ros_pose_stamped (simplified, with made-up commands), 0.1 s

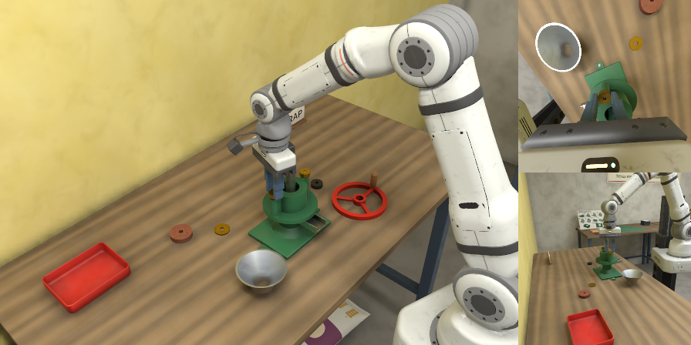R 218 -468 981, 0 1 -100, 1 -100 -1, 24. Base. Camera 644 321 1709, -35 -72 -60, -88 46 -3
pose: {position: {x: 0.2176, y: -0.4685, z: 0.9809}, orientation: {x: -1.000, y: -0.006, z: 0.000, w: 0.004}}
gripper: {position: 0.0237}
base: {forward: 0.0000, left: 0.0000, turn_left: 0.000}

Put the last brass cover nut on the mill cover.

pose: {position: {x: 0.2177, y: -0.4685, z: 0.9808}, orientation: {x: -0.969, y: 0.249, z: 0.004, w: 0.002}}
gripper: {position: 0.0000}
base: {forward: 0.0001, left: 0.0000, turn_left: 0.000}
